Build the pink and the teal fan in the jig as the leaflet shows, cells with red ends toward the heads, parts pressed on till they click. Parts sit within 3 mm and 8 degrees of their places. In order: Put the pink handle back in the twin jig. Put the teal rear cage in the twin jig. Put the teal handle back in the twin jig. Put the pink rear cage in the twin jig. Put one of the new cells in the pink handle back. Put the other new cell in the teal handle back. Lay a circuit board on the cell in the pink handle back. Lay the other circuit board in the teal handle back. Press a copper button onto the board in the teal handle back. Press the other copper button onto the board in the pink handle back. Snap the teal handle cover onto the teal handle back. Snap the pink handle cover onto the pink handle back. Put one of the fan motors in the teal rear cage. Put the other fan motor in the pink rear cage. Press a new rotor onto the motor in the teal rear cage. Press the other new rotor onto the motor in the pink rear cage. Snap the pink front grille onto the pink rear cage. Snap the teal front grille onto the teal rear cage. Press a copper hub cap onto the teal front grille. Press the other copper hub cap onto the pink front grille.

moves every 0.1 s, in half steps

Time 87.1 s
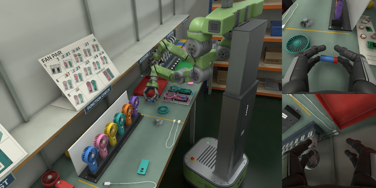C531 R515681694465579551418500443090t519447647i518554646m482553646r482447647e604655633 L498711589472564428407500536020t519520644i518484643m482469646r482531646e559658571

hold
hold
hold
hold
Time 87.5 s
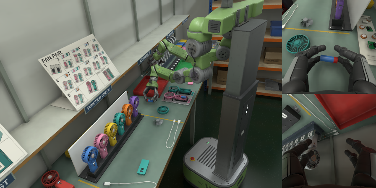C531 R515681694464579551418500443090t519447647i518554646m482553646r482447647e604655633 L498711589473564428406500535020t519520644i518484643m482469646r482531646e559658571

hold
hold
L500514498500502500500
L501526496500504500500
L501530496
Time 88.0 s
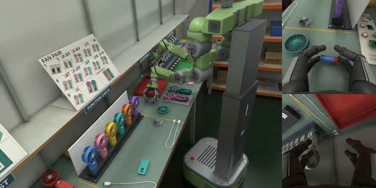C531 R515681694464579551418500443090t519447647i518554646m482553646r482447647e604655633 L498714588472564428407500536020t519520644i518484643m482469646r482531646e559659571

L500524498
L502514500
hold
L502502499502502500500
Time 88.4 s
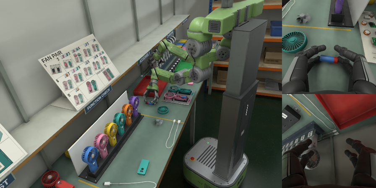C531 R515681694464579551418499443090t519447647i518554646m482553646r482447647e604655633 L498717588472564428407500537020t519520644i518484643m482469646r482531646e559660571

hold
hold
L500500500
hold
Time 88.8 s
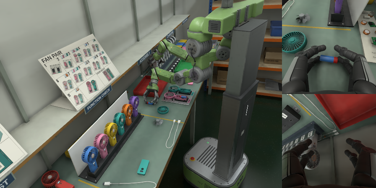C531 R515681694464579551418499443090t519447647i518554646m482553646r482447647e604655633 L498717589471564429407500538020t519520644i518484643m482469646r482531646e559661571

L502500499
hold
L502498499500500500500
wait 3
R504498499
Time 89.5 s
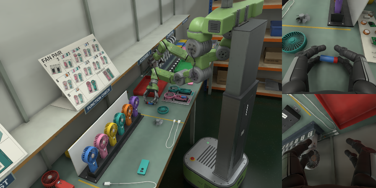C531 R515681694464579551418500443090t519447647i518554646m482553646r482447647e604655633 L498717589471564429407500538020t519520644i518484643m482469646r482531646e559661571

R516500504498502500500 L502500500t500502501i500498501m500514497r500486497
R533502510495506497500 L502502500t500509502i500489502m500505499r500496499
R557506520491512494500 Lt500516502i500480503m500495500r500505500
R582510527488518491500 Lt500516502i500479503m500493501r500508501
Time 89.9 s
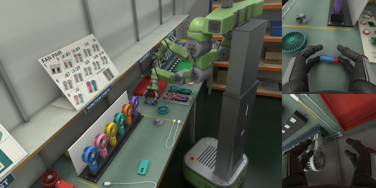C531 R523682697469582549415499448090t519447647i518554646m482553646r482447647e607656634 L498717589471564429407500538043t519531646i518472646m482468646r482532646e559661571

R603512534484524490500 Lm500491501r500508501
R618512540480526489500 L502500499m500491501r500508501
R624514541478528491500 L502490499i500498500m500492500r500508500
R624514541478528491500 L504476499m500493500
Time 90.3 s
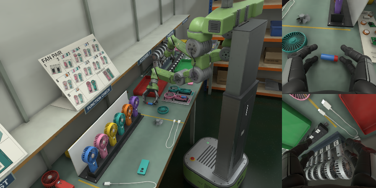C531 R547685705483590541407498464090t519447647i518554646m482553646r482447647e615657636 L498716589471564429407500538061t519538647i518462647m482460647r482540647e559660571

R624514541478528491500 L505464505m500499500r500502500
R624512541478528491500 L510462517t500497500i500503500m500503500r500497500
R628514542477528493500e517496516 L518464535t500491500i500508500m500509500r500491500e496464528
R626514542477528495500 L525470549t500488500i500512500m500512500r500488500
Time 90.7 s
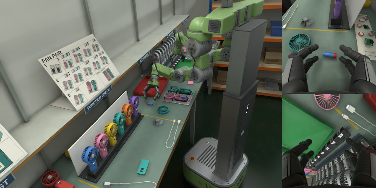C531 R572688713494596529402499483090t519447647i518554646m482553646r482447647e623657641 L501709594471564429407500538051t519533647i518466647m482463647r482537647e559656573

R628516542476528496500 L522478546t500488500i500512500m500512500r500488500
R628518542476526496500 L517488533t500495500i500511500m500512500r500488500
R626514542476526496500 L509492514t500495500i500506500m500505500r500493500
R622512539478526497500 L503496503t500496500i500504500m500505500r500495500
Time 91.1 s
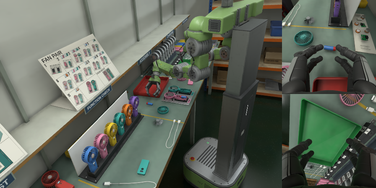C531 R598692722499599512400499501090t519447647i518554646m482553646r482447647e630655647 L503706600471564429407500538030t519524647i518477647m482475647r482525647e559651578

R611512534480526499500 Lt500497499i500503499m500503499r500497499
R596510531482522500500 Lt500494498i500509497m500509497r500492497
R571506523488516499500 Lt500499500i500502500m500501500r500499500
R546504513492510498500 Lt500496499i500506498m500506499r500494499
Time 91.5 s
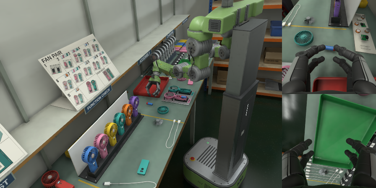C531 R616694727500600501401500515090t519447647i518554646m482553646r482447647e636652654 L504706600471564429407500538021t519519646i518483646m482480646r482520645e559651578

R521500505 Lt500502501i500496501m500499501r500502501
R506498499 Lm500499501r500501501
Lm500498501
hold
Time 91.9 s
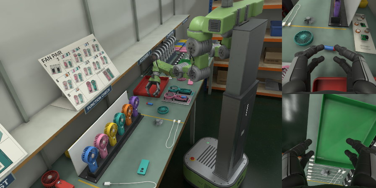C531 R618694728500600500401500516090t519447647i518554646m482553646r482447647e637651655 L503706600471564429407500538025t519521646i518480646m482479646r482521647e559651578

hold
hold
R499498496
L499500496
R499498496
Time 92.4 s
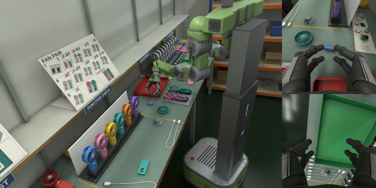C531 R617694727500600500401500516090t519447647i518554646m482553646r482447647e637651655 L503706600471564429407500538025t519521646i518479646m482479646r482521647e559651578

hold
hold
hold
B498502500
B490508500
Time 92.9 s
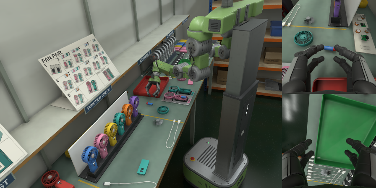C531 R617694727500600500401500516090t519447647i518554646m482553646r482447647e637651655 L503706600471564429407500538025t519521646i518479646m482479646r482521647e559651578

B479516499
B468525499
B460532499
B453538499
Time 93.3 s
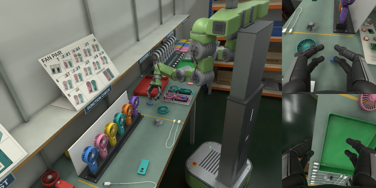C531 R620695713500600500401500517090t519447647i518554646m482553646r482447647e639651640 L505706586471564429407500538025t519521646i518479646m482479646r482521647e561651563

B449540499
B448541499
B450539499
B454537499
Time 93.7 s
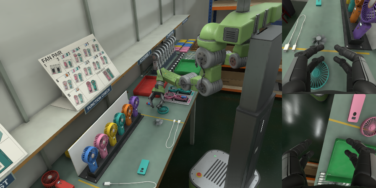C531 R623694683500600500401500517090t519447647i518554646m482553646r482447647e642651614 L508706556471564429408500538025t519521646i518479646m482479646r482521647e563651537

B460532499
B468525499
B478517500
hold
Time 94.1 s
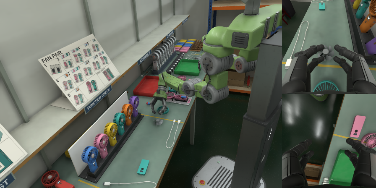C531 R625693667500600501401500517090t519447647i518554646m482553646r482447647e644651597 L510706540471564429408500538025t519521646i518479646m482479646r482521647e565651520

hold
hold
hold
hold
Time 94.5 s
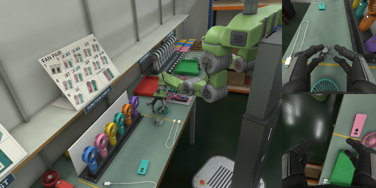C531 R625695669500600499401501517090t519447647i518554646m482553646r482447647e644651596 L510707542471564429408500538025t519521646i518479646m482479646r482521647e565651520

hold
hold
hold
hold
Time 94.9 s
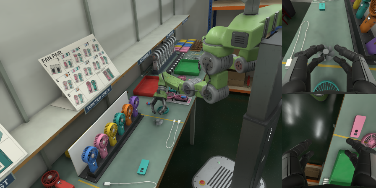C531 R625694668500600500401500517090t519447647i518554646m482553646r482447647e644651596 L510706541471564429408500538025t519521646i518479646m482479646r482521647e565651519

hold
hold
L496498507507492497500
L491496521518480494500
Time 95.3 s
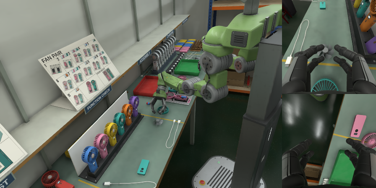C531 R625694668500600500401500517090t519447647i518554646m482553646r482447647e644651596 L510706543474566430406500535025t519521646i518479646m482479646r482521647e565651520

L484494543533462491500
L477494562547444491500
L471494581561430496500
L468494591569422502500
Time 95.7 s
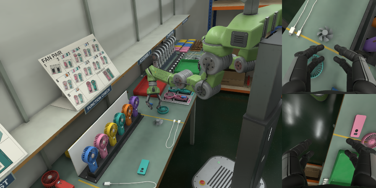C531 R625694668500600500401500517090t519447647i518554646m482553646r482447647e644651596 L506706558502588452400499494025t519521646i518479646m482479646r482521647e553641527

L470492594573418513500
L470492594571416523500
L474494595566418534500
L478498593560420541500
